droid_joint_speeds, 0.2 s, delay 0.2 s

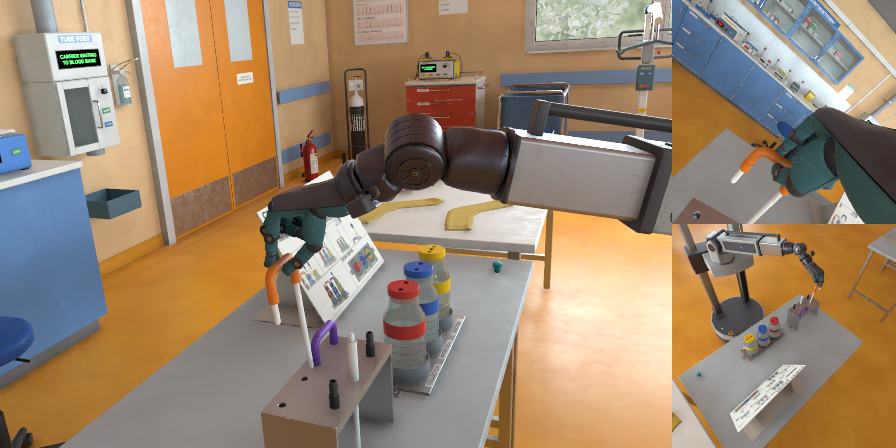R joints -34 101 131 -26 -48 31, 714 388 1100, 35 8 -93, 92 18 36, 9, tips 15 40 121, 21 64 123, 3 65 125, -9 32 78, -18 32 70. Torso joints 627. Base. Camera 228 927 1374, 57 -77 -30, -82 -58 -6

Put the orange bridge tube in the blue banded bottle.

[0.25, 0.25, -0.047, 0.30, -0.11, -0.39, 1.00, 0.000, 0.000, 0.000, 0.000, 0.000, 0.000, 0.000, 0.000, 0.000, 0.000, 0.000, 0.000, 0.000, 0.000, 0.000, 0.000, 0.000, 0.000, 0.00]
